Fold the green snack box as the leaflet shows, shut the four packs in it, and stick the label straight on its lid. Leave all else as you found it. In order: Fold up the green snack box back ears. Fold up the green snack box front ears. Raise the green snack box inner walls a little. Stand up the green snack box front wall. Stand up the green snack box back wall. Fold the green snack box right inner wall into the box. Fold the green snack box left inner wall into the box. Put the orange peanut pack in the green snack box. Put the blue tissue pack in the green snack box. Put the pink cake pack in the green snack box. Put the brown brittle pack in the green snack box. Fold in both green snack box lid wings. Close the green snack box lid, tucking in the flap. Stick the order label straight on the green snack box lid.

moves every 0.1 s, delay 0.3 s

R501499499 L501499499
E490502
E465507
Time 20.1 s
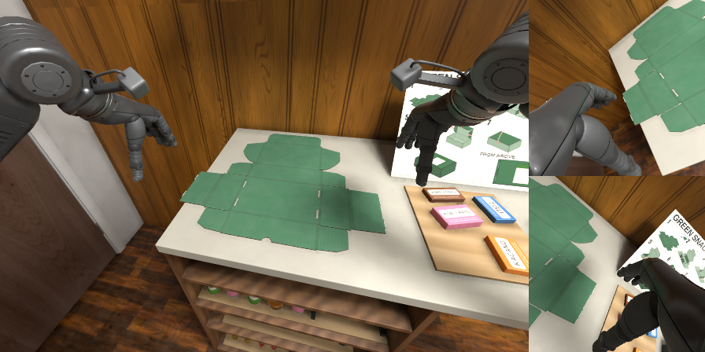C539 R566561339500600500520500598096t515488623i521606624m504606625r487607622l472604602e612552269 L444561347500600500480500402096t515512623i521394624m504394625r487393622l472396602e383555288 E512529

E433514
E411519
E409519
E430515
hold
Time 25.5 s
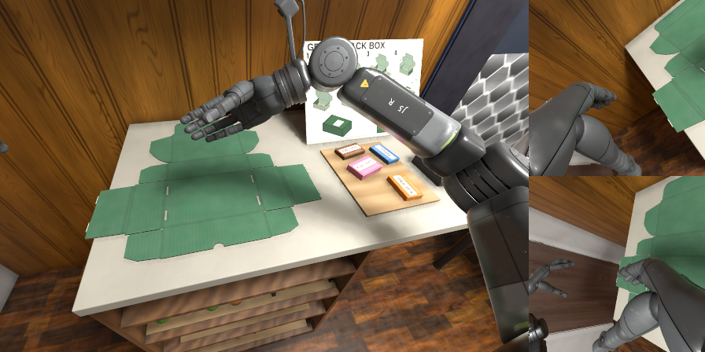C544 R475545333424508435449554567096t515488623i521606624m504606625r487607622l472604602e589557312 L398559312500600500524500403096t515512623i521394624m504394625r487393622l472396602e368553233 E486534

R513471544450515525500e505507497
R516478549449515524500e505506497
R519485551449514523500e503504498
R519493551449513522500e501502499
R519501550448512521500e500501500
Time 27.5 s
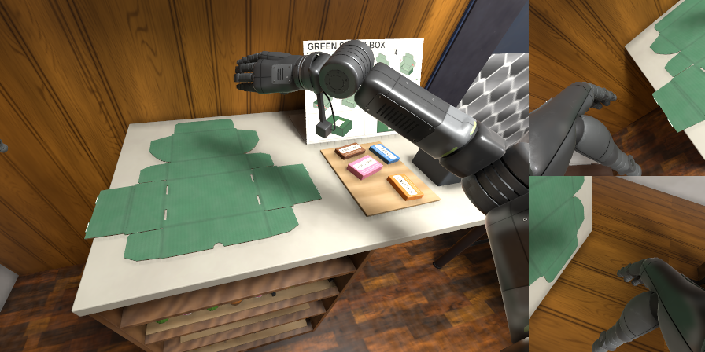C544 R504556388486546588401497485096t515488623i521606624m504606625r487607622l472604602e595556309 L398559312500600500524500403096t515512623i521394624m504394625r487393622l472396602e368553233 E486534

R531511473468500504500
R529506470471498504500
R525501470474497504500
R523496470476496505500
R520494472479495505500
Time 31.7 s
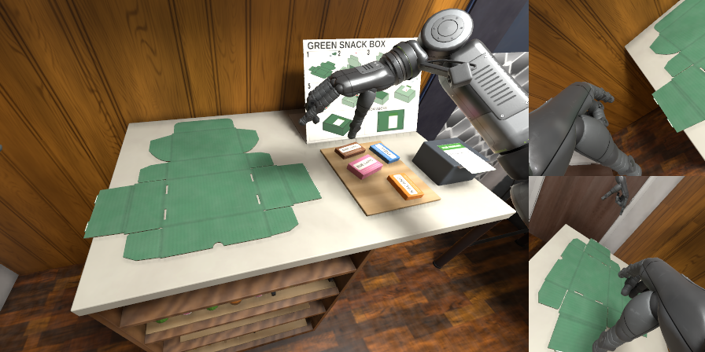C544 R535561352469595497405469491081t515488623i517606624m504562610r488564614l474578609e608556300 L398558312500600500524500403072t515512623i515395624m506456575r490460566l479461560e368553233 E486534

Rm500500495r500500498
Rr500500499l500500498
Rr500500499
hold
hold
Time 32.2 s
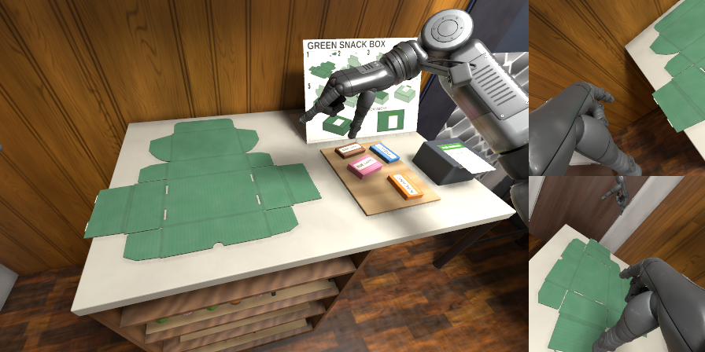C544 R535561353469595497405469491072t515488623i516605624m506543577r490540567l479539561e608556300 L398558312500600500524500403072t515512623i515395624m506456575r490460566l479461560e368553233 E486534

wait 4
R495504504t500503501i500497501 L505505509502507499500t500497501i500509502
R490510510500501500500t500509501i500492501 L510512519504514499500t500491502i500514502
R485516515500502500500t500511501i500489501 L513518526505518498500t500489501i500516497
R484517518500503500500t500512501i500488500 L514518527505519498500t500488501i500512493
R483518519500503500500t500510497i500487491 L514517527505519498500t500491498i500507491
R481519519501503500500t500511491i499489490e484503510 L514516527505519498500t500491492i500504492
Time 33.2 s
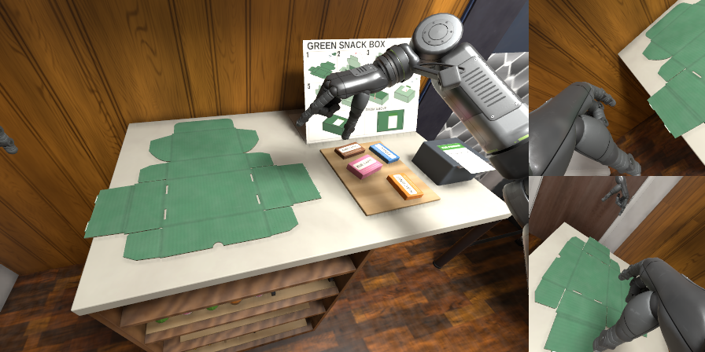C544 R534562354469595497405469491067t515491624i516602625m506544574r490540566l478539560e606556302 L400560316501600502516502401065t515509624i515403625m506456575r490460566l479461560e368554234 E486534

R480520520501504500500t500508489i500495492 L514517527505519498500t500491489i500502497
R480520521501504500500t500502494i500499495 L514517527506519498500t501489499i501508498m500500498r500500499l500500499
R480521521500504500500t500501497i500500499 L514518527506520498500t500502502i500501498m500500499r500500501
R480521521500503500500t499501498i500499498 L513517527505519498500t500500497
R480520521500503500500t498502497 L513517527505519498500t500496495i500502500r501500500
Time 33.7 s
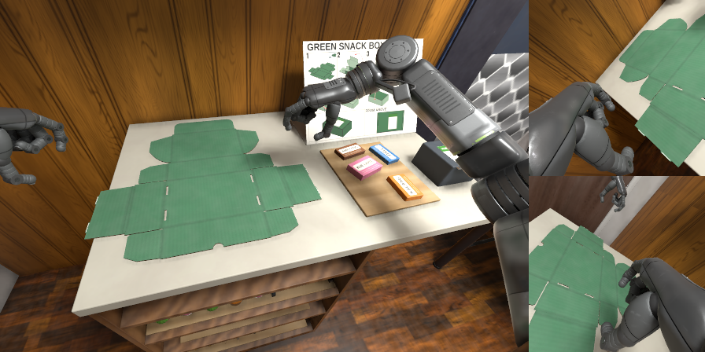C544 R524573365469595499405469497039t516510616i515583616m506544574r490540566l478539560e599559306 L407571331506599509482510402038t516490617i515417615m506456575r490460566l479461560e370561239 E486534

R481520521501503500500t500501498 L514517527505519498500t500485494i501511499m500500497r500500497l501499498
R481520521501504500500 L514517527506519498500t499500498i499500500m500500501r501500500l501500500
R481521520501504500500 L514517527506519498500t499498500i500502498m500500499r500500499l500500499
R482522518500503500500 L514517527506519498500t499508498i499492500m500500502r500500502l500500502
R484522515500503500500 L514517527505519498500l500500501
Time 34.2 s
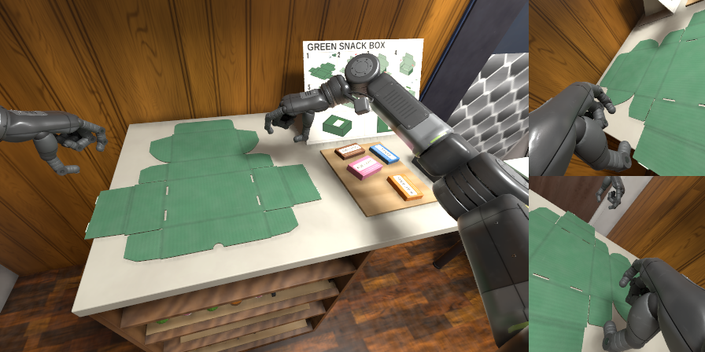C544 R514584376469595500405469501037t515512613i515582613m506543574r490540566l478539560e588562312 L414580344514598513452518414025t516481615i516426613m506456572r490460564l479461558e376567248 E486534

R487523512 L514517527505519498500
R491524509501502500500 L513518527505519499500i500498500
R494522505 L513524525505518499500
R498520501e495506501 L511529521505515499500
R499516499 L508533512503509499500
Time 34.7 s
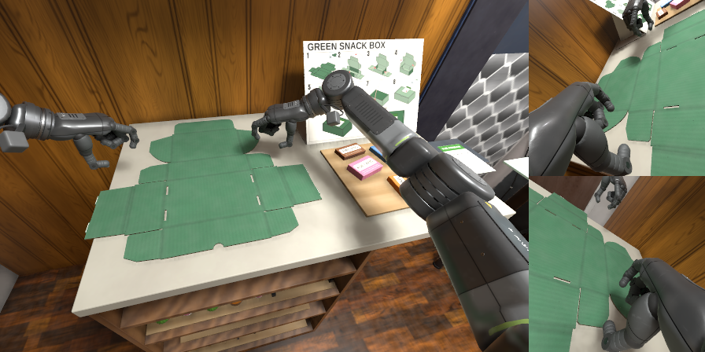C544 R507595384469595501405469506037t515512612i515582613m506544574r490540566l478539560e577566315 L421588358522596516429527435035t515488612i515419613m506457574r490460566l479461560e387572262 E486534

R501515499 L504531504
R500512498 L501526499
R499509498 L500518499
R500504499 L500509499
R500501499
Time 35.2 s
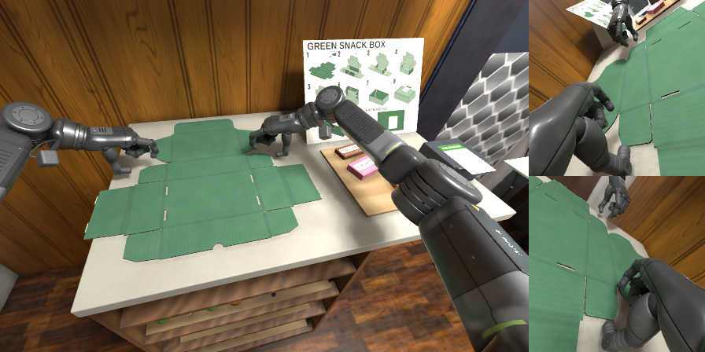C544 R505604385469595502405469507037t515512612i515582613m506544574r490540566l478539560e574569315 L425603365527595516419531450036t515488612i515418613m506456574r490460566l479461560e399574272 E486534

hold
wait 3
Rt500499500 L500498498
hold
L500498498
hold
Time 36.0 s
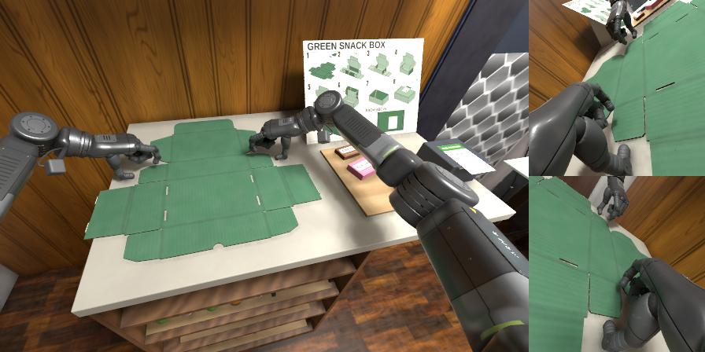C544 R505606385469595502405469507036t515512612i515582613m506544574r490540566l478539560e574570315 L425606365526595516419531450036t515488612i515418613m506456574r490460566l479461560e399577272 E486534

hold
R496499498 L505499499
R491500496 L510500500
R487500495 L514501501
R489500496 L512500501500500501500
R493500497 L508499501
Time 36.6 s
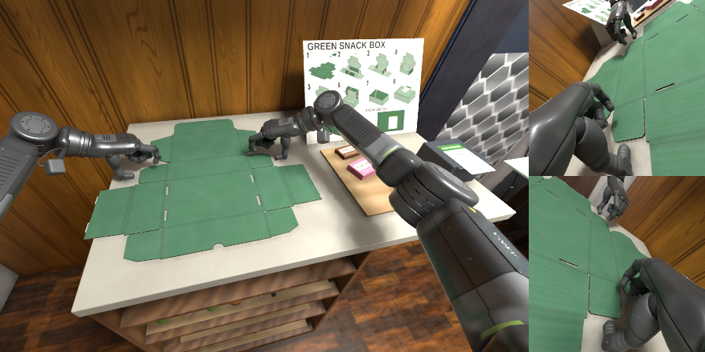C544 R505606385469595502405469507037t515511612i515582613m506543574r490540566l478539560e574570315 L426606365526595516419531450036t515488612i515418613m506456574r490460566l479461560e399577272 E486534

R494499497
R494496498 L505496501t502498500e500496502
R493492498t501503500 L506492500t502497500
R493486497 L506486500t503496499
R493480496t502505499 L507481500
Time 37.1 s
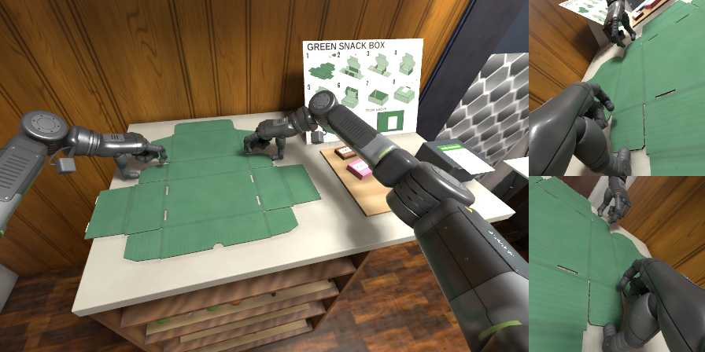C544 R502606384470595503405470507039t514509613i515582613m506543574r490540566l478539560e573571315 L429606366525595516419530450039t514491613i515418613m506456574r490460566l479461560e400577273 E486534

R489475495t503506498 L512476501t503494498
R485474494t504507498 L516474502t503493498
R479475494498502503500t504507498 L521474504500498497500
R475478493497504505500t504507498e494493502 L525478506500496494500t504493498
R472484494495508507500e496499502 L527484508499493491500
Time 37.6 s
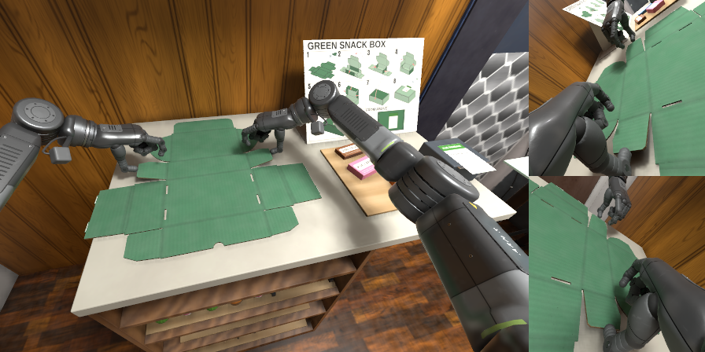C544 R500599384470595503405470507040t513508613i515582613m506543574r490540566l478539560e573568316 L430599366525596516419529449040t513492613i515418613m506456574r490460566l479461560e399574273 E486534

R471489495494510508500t504503499e499503500 L528489509499490489500t504497500
R471493496493512510500t504501501 L527494509499488489500t503499501
R470497495494513511500t503499502 L528497509499487488500t502501501
R471502495494513511500t502497502 L527502509500487488500t501503501
R473507495495514511500t500496502 L526507508500486487500t499504501
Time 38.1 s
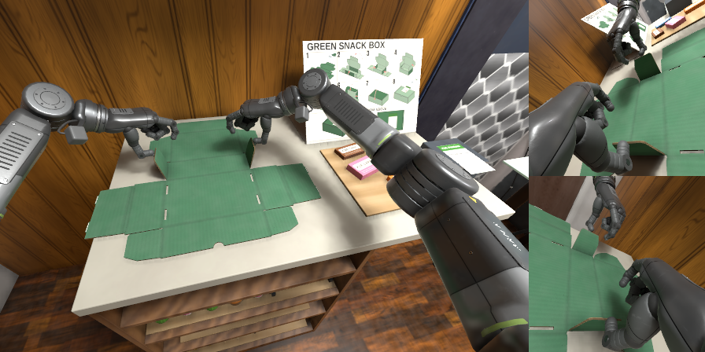C544 R489590382463593500409464518032t516516610i515582613m506543574r490540566l478539560e571565317 L441589370533593518428537442031t517483610i515418613m506456574r490460566l479461560e401572275 E486534

R478514496495514511500 L522515507501486488500t499504501
R483521496496514511500t499497501 L517521505501486488500t499504501
R490526498497511509500t498497500 L510526503501489491500t499503501e502523489
R494526498498508506500 L505526501501492493500t498502501e502519491
R498517499499504503500t498498500 L501517500t498502501
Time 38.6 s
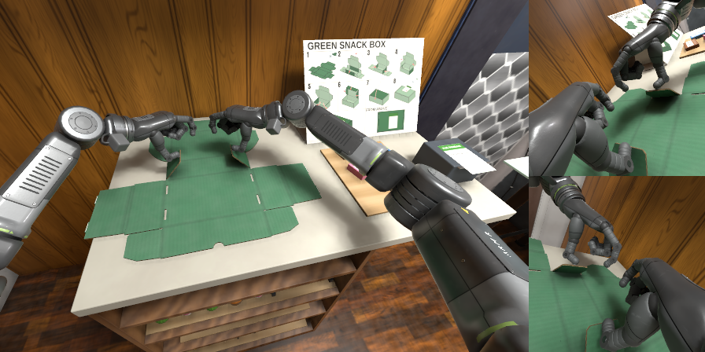C544 R476593380447585502423452541035t518513613i515582613m506543574r490540566l478539560e572572315 L454593375545585526451548428035t517487612i515418613m506456574r490460566l479461560e403581273 E486534

L500508499
Rt499499500
R500499499
Lt499500500
hold
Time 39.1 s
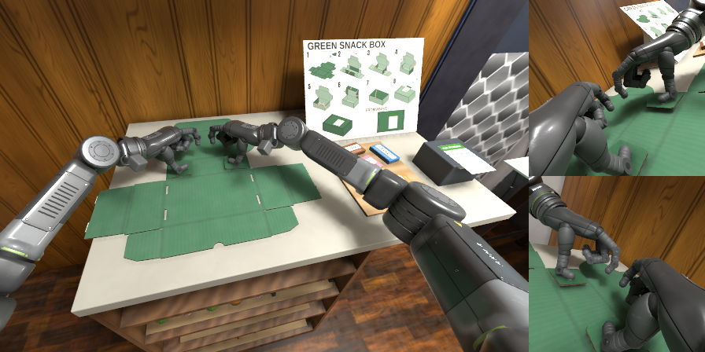C544 R473601380442581504431447550038t515511613i515582613m506544574r490540566l478539560e573579312 L456601376549581531462553424037t515489613i515418613m506456574r490460566l479461560e403589269 E486534

Rt499500499
R500497499 L500497499
R501485500 L499485499t499501499
R504471501t499500500e503483505 L498470498
R509459499501497499500e507476506 L494459494500502502500
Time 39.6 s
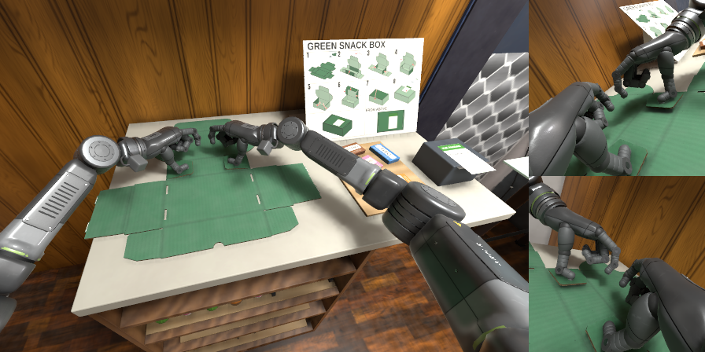C544 R473601380442581504431448550037t515511612i515582613m506543574r490540566l478539560e573580312 L456601376549581531461552424037t515489613i515418613m506456574r490460566l479461560e403589269 E486534

R516460494502493496500t500500501 L490459488500506505500t501500500
R523467488504488493500t501500501 L485466479500511508500
R529475483505485490500 L482475471500515510500t501499500
R535486474505484489500 L482486461500516512500
R538493466505485490500 L483493452500516512500
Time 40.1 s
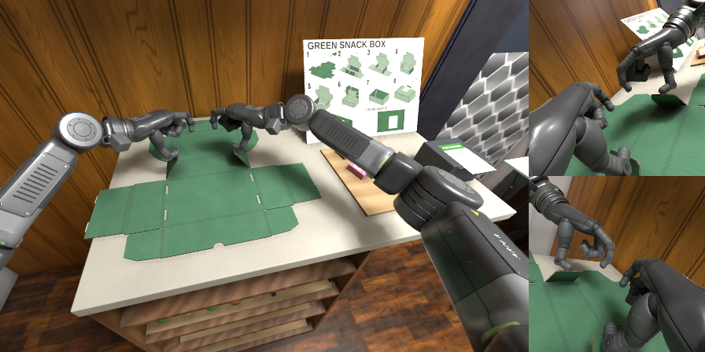C544 R477587379444583503426449545037t514511612i515582613m506543574r490540566l478539560e576572314 L453587373547583529456551426037t515489612i515418613m506456574r490460566l479461560e400582270 E486534

R539503458505487492500 L485501445500513510500e472499471
R538509454505489493500 L488508441500511508500e471504464
R537513452504490494500 L490514439500509507500e471507459
R536514451503491495500 L491515439501509506500e474507458
R536514451503491495500 L491515440501509506500
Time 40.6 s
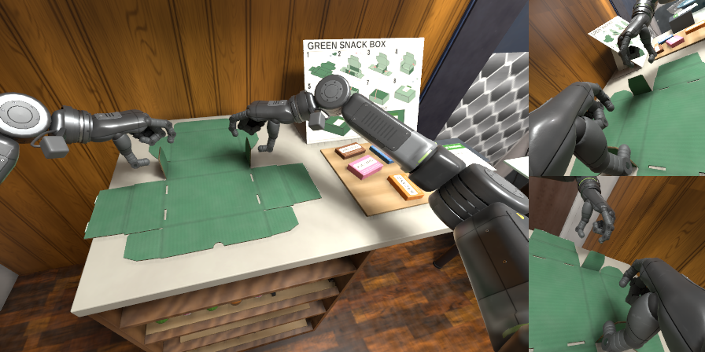C544 R495584365457590499412459521037t515511613i515582613m506543574r490540566l478539560e588567310 L444583352537591519432541439036t515489612i515418613m506456574r490460566l479461560e390578263 E486534

R536515452503491495500e538496470 L491515441500509506500
R532520456503492495500 L492519446500508506500
R527525463503493496500 L494525454500507505500
R516532476 L497531471
R506533489500498499500 L500533487
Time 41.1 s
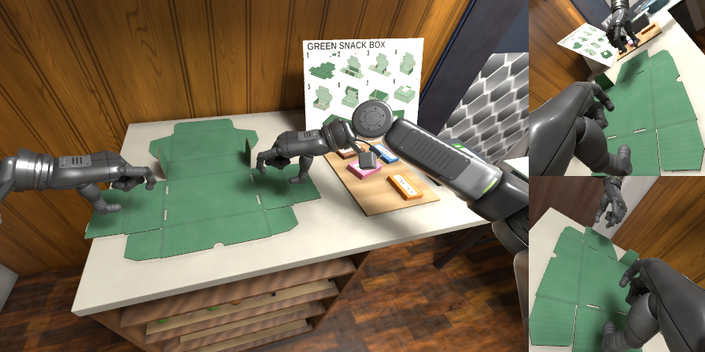C544 R512591343466594500406466505037t515511613i515582613m506543574r490540566l478539560e609568298 L439591324529594516420533451036t515489612i515418613m506456574r490460566l479461560e377580242 E486534

R500529497 L501529498499501500500
R499520500 L500521500
R500510499 L500511499
hold
hold
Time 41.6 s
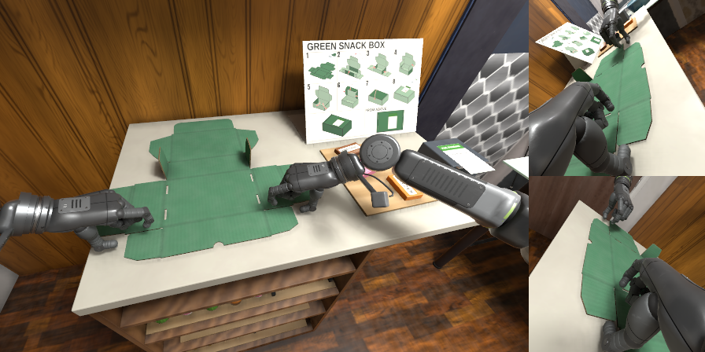C544 R518605335468595500405468500037t515511613i515582613m506543574r490540566l478539560e616570290 L438605315527595514416531455036t515489612i515418613m506456574r490460566l479461560e373583230 E486534

R500501499 Lt500501501
hold
R497501499 L503499501
R492501497t502499500 L507500503501500499500
R488501496500500500500 L511500504
R486500495 L512501503
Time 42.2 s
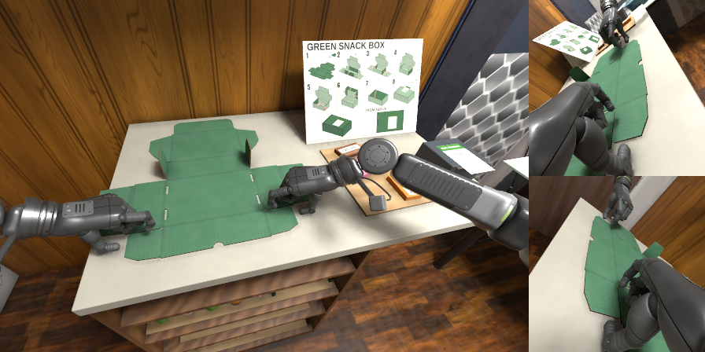C544 R518607335469595500405469500036t514512612i515582613m506543574r490540566l478539560e616571290 L438607314527595514416530455036t515488612i515418613m506456574r490460566l479461560e374584230 E486534

R489500496t501499501 L510501502
L507501500t501500501
R495499497 L506499500
R494496497t502503500 L506496500t502497500
R493491497 L506491501
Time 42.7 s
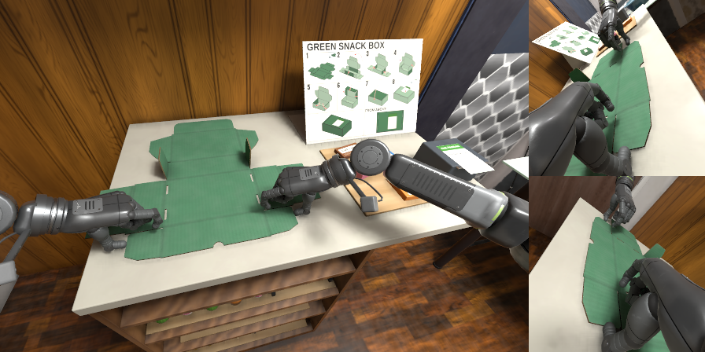C544 R514606334470595500405470500039t514509612i515582613m506543574r490540566l478539560e614572292 L441606316527595515416531455039t514491613i515418613m506456574r490460566l479461560e375585233 E486534

R493485497t503505499 L507485500t502495499
R492479496e498492505 L509479500t502493498
R488475494t502508498 L513476500t502492497e500492511
R483475494499501502500 L518475503500499498500t503491497
R478476494498503503500t503509497 L523477505499496496500t504490497
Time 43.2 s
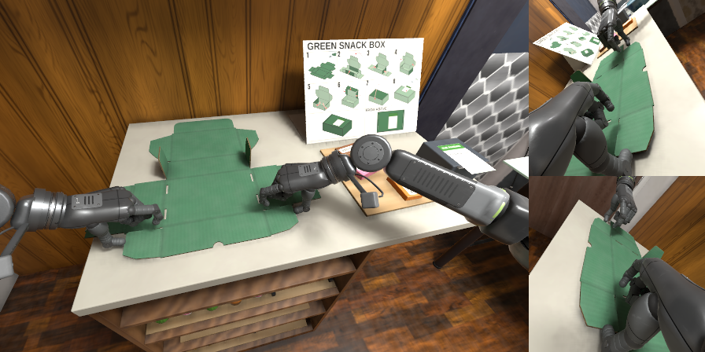C544 R513603334470595500405470500042t515507614i515582613m506543574r490540566l478539560e614571292 L442603316526595515416530455041t514494614i515418613m506456574r490460566l479461560e375584234 E486534

R473481494496507506500t503509497 L526481507499493493500t504491497
R470486494494511508500t503508497 L528487509498490490500
R470492495493513509500t502503500 L527492510498487488500
R470495496493515510500t501500501 L528495510499485488500t502501502
R471499496493515510500t500497502 L527499509499485488500t501503502
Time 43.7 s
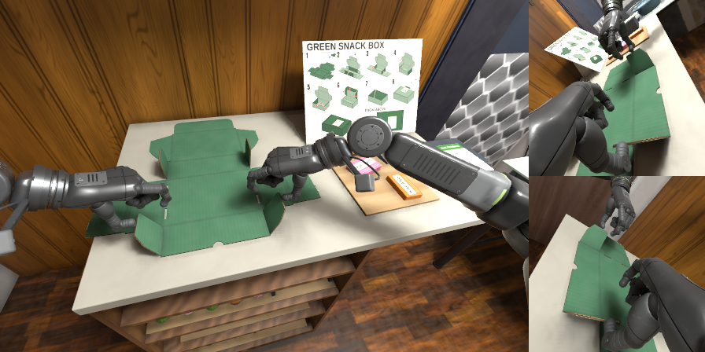C544 R505591333466594500406467506033t516516610i515582613m506543574r490540566l478539560e611567297 L450591319529594515420533450031t515484610i515418613m506456574r490460566l479461560e376581241 E486534

R472504495494516511500t499496502 L527504509500484487500t500504502
R475511496494516511500t499496502 L524511508500484487500t499504502
R480519497495516512500t499497502 L520519507501483487500t499503501
R485524497496514510500t498497501e497522495 L514524505501486489500t498503501
R492527498497511508500t498497501 L507527502502489492500t498503501
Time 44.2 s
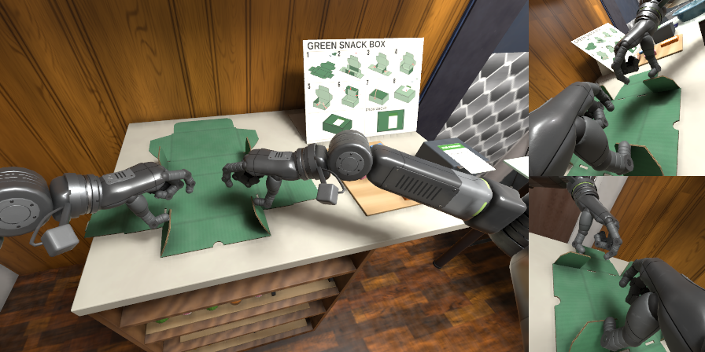C544 R491590331452588499417455532033t517515611i515582613m506543574r490540566l478539560e608569298 L463590324543588522442545432034t517486611i515418613m506456574r490460566l479461560e379585243 E486534

R496521499498507505500 L503521501501493495500
R499512500t499498500 L501513499
R500503500 L500503500
Rt500498499
hold
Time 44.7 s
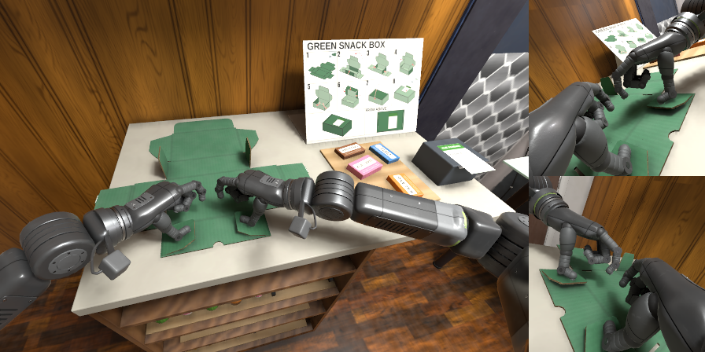C544 R486601330441581503430448549037t515512613i515582613m506543574r490540566l478539560e606579296 L468601326550581531462553424037t515489613i515418613m506456574r490460566l479461560e384597238 E486534

Lt499501499
hold
hold
R500500500
Lt500501500
Rt499499501
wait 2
R501486500t499500500 L499486499
R503473501 L497472499501501501500
R507460504502498499500 L492460500501503502500
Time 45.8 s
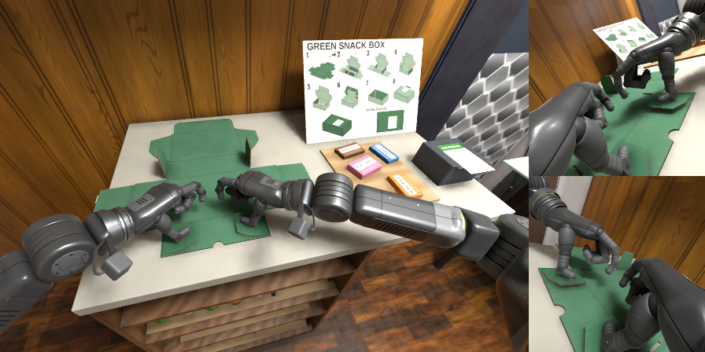C544 R486601331442581504431448549037t515511612i515582613m506543574r490540566l478539560e606580296 L468601326550581531462553424037t515489612i515418613m506456574r490460566l479461560e384598238 E486534

R511461507502495497500 L487461501500506504500t500499500
R516467514503491493500e503473506 L480467505499510508500
R519476519504487491500e499483505 L474476507499514511500
R526484524505484490500e497492504 L465484509500516512500
R531490526506482490500 L459491508501517511500
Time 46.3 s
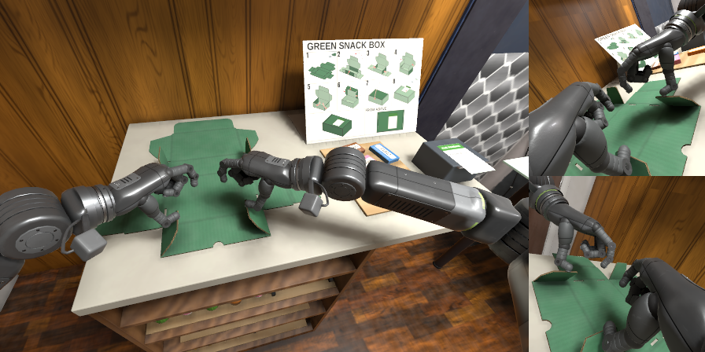C544 R488590332443582504428448547037t514511612i515582613m506543574r490540566l478539560e608572297 L465589327549582530458552425037t515489612i515418613m506456574r490460566l479461560e381591241 E486534

R538499527506483492500 L452499507501516509500
R543506529506484493500 L448507506501515508500
R546513530505486494500 L445512505502514507500
R547514530505486494500 L445514505502513508500
R546515530505487494500e493500506 L444515505502513508500
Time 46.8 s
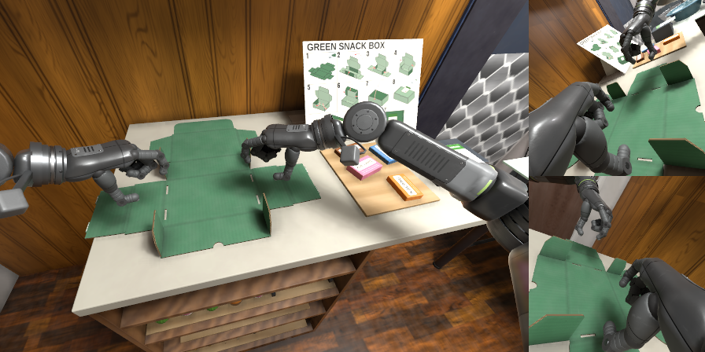C544 R502584344456590498412458523037t515511612i515582613m506543574r490540566l478539560e607568299 L448584330539590519433542439036t515488612i515418613m506456574r490460566l479461560e378580245 E486534

R545515530505487494500e490498509 L446515505502513508500
R540520527505489495500e488499510 L452520505501512507500
R531527521504490496500 L462526504501509505500
R518531512 L479531502501506503500
R507532504 L492532500
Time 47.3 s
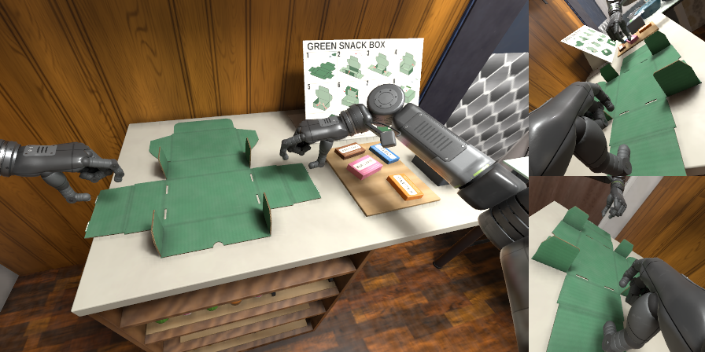C544 R524590358465594497406465500037t514511612i515582613m506543574r490540566l478539560e605569300 L421590333532594514417535457036t515488612i515418613m506456574r490460566l479461560e378579246 E486534

R501526499 L500526500
R500518499 L501518499
R500509499 L500509499
hold
hold
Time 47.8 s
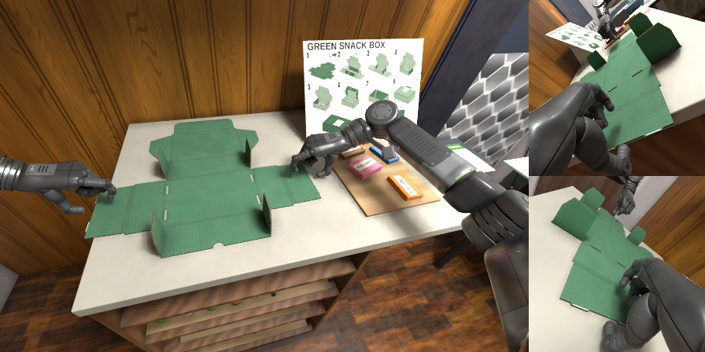C544 R533605364469595497406468490037t514511612i515582613m506543574r490540566l478539560e601573302 L411604334529595512412532465036t515488612i515418613m506456574r490460566l479461560e380581248 E486534

Rt501500501
hold
R496501498t501499501 L503499500
R491501496 L508499501499499501500
R487501495 L512499502
R486501495 L512498502
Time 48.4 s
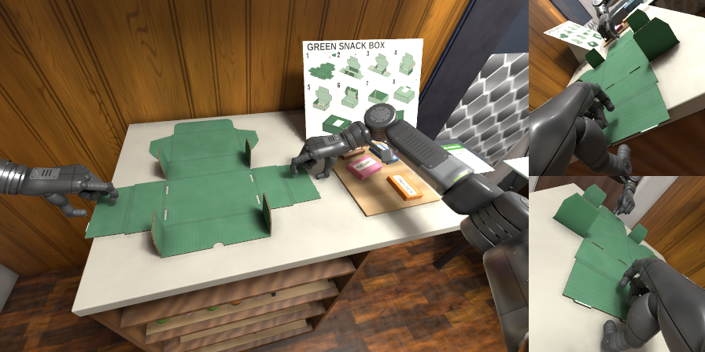C544 R533607365469595497405469490036t515512612i515582613m506543574r490540566l478539560e601574302 L411607334529595512412531465036t515488612i515418613m506456574r490460566l479461560e381582248 E486534

R489501496 L509498501
L505499500
R495500497 L504498500t501499500
R495497497 L504494500e499496502
R494492497t501502500 L505490500t501498500
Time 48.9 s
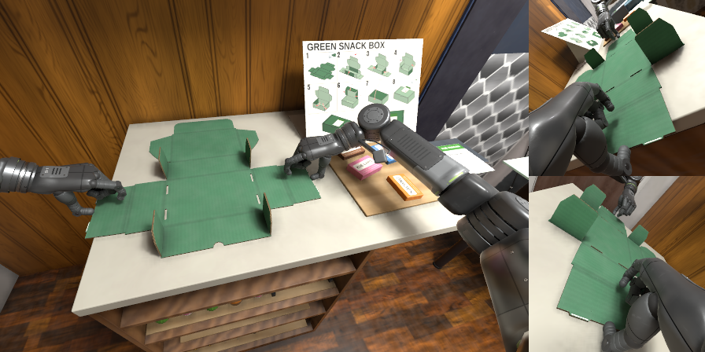C544 R528606364469595497405469491038t515510612i515582613m506543574r490540566l478539560e600574302 L415607335528595511412530464038t514490612i515418613m506456574r490460566l479461560e381583249 E486534

R494488497t501503500 L505486500t501497500
R494483497t501505499 L506483500t501496499
R492479496e499490504 L508480500t501495499
R489477495t501507498 L511479501t501494498
R485477494t501507498 L515478502t501493498
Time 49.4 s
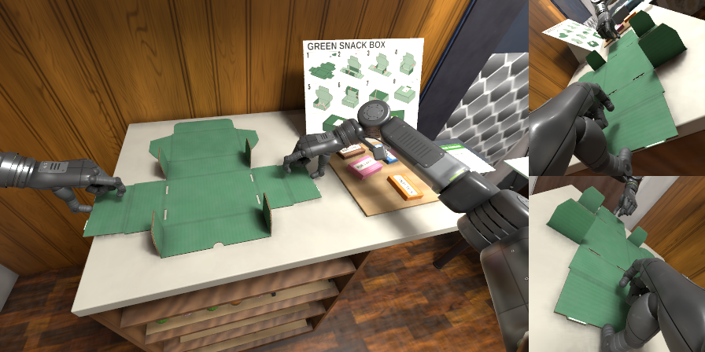C544 R528604363470595497405469491041t515507614i515582613m506543574r490540566l478539560e600573302 L416603335527596511412529464040t515492614i515418613m506456574r490460566l479461560e381581249 E486534

R480478493t501508497 L520478504
R476480493 L523481505t501493498
R475484493t502507498 L524485505t501494498
R476486493 L522487505
R488488496 L511488502
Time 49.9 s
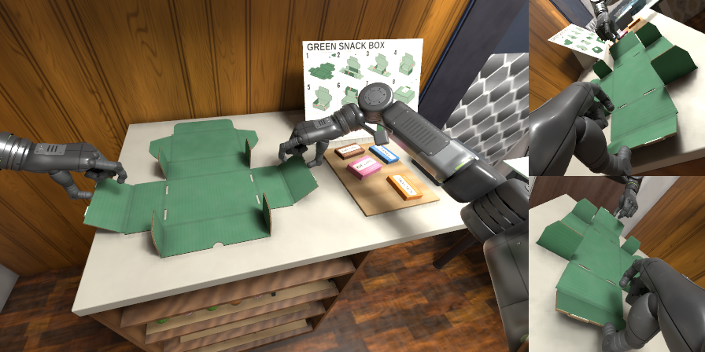C544 R524594362470595498405470491039t514509613i515582613m506543574r490540566l478539560e600569304 L419594336527596512412529463038t515490613i515418613m506456574r490460566l479461560e381578252 E486534

R507488500t500498501 L494488497t500502501
R522492503t499496501 L479492492t500504501
R528497505t499496501 L473498491t500504501
R523502505t499497501 L477502493
R513501503 L487502497e497497497
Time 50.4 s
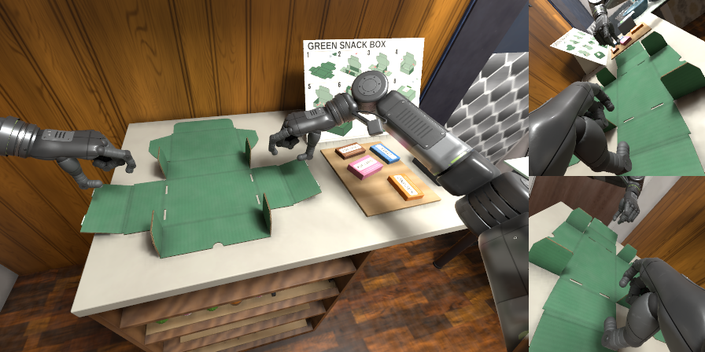C544 R518588360469595497405469490032t516516611i515582613m506543574r490540566l478539560e598567306 L426587337528595511412530464033t515485611i515418613m506456574r490460566l479461560e382576255 E486534

hold
hold
hold
hold
hold
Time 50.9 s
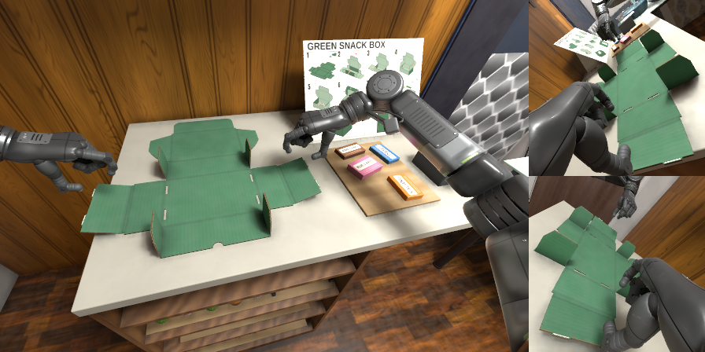C544 R526588363469595497406468491037t515511613i515582613m506543574r490540566l478539560e600567304 L417587336528595511412530464036t515488612i515418613m506456574r490460566l479461560e380574252 E486534

Lt500501501i500499502m500500501
Lt501505506i501493507m500499512
Lt502513511i503485511m499487534
Lt501519510i507481509m499456547
Lt497518505i506485504m500442538
Lt501511501i506493500m502451517
Lt499505500i503498500
Lm501491499
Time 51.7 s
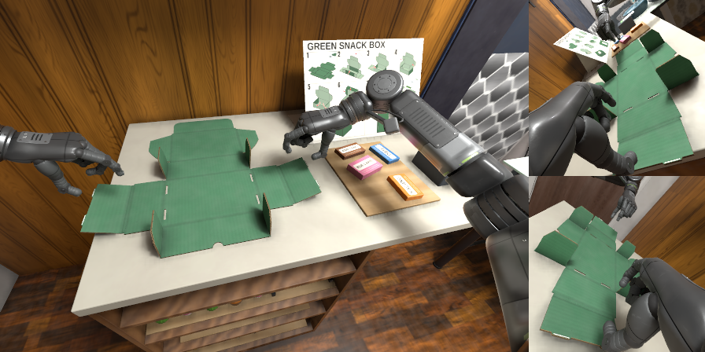C544 R526588363469595497406469491037t515511613i515582613m506543574r490540566l478539560e600567304 L417587336528595511412530464063t517501622i518402624m505444608r490460566l479461560e380574252 E486534

hold
Ri500501502m500500501
Rt501495505i501507507m500501511
Rt502488510i503515511m499513534
Rt500481510i504520508m499544547
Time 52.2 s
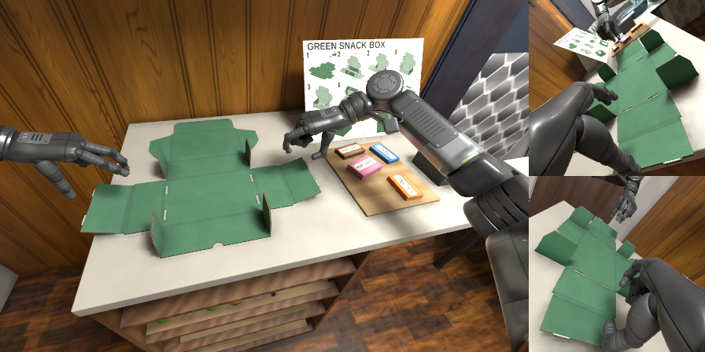C544 R526588363469595497406469491037t515511613i515582613m506543574r490540566l478539560e600567304 L417587336528595511412530464096t515512623i524395624m507395625r490460566l479461560e380574252 E486534

Rt498483506i506515504m500558538
Rt500489501i506507500m501549517
Rt500495499i504502500
Rm501509499
hold
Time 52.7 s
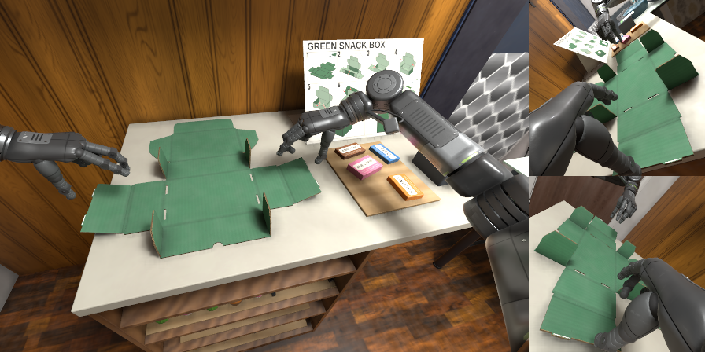C544 R526588363469595497406469491084t515493624i520604624m505580623r490540566l478539560e600567304 L417587336528595511412530464096t515512623i524395624m507394625r490460566l479461560e380574252 E486534

hold
Rm500501500
hold
R502500499500499500500t500511501i500491501m500494500 L508497501500500501500t500490501i500508501m500506500
R506502500500499501500t500516501i500486501m500488500 L522494505499501504500t500484501i500514501m500511500
R509503500500498502500t500516501i500486500m500488500 L539491510497501507500t500485501i500514501m500512500
R511503501t500513500i500489500m500488500 L551489514496501509500t500487500i500511500m500512500
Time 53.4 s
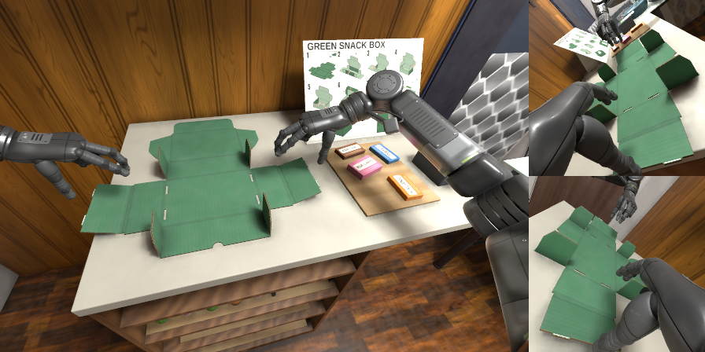C544 R526588363469595497406469491096t515488623i523606624m506606625r490540566l478539560e600567304 L417587336528595511412530464096t515512623i524395624m507394625r490460566l479461560e380574252 E486534

R511503501500498502500t500512500i500488500m500488500 L557491516496500510500t500487500i500511500m500512500
R511503501t500507500i500494500m500488500e502499499 L558494518497500510500t500486500i500510500m500512500e527485536
R509504500500498502500t500505500i500495500m500495500 L557500520497500510500t500487500i500511500m500512500e532486536
R507506500i500497500m500495500 L556505522497500509500t500491500i500511500m500512500e537487536
R505509499500499501500t500503500m500499500 L555510523497500508500t500499500i500502500m500502500e541490534
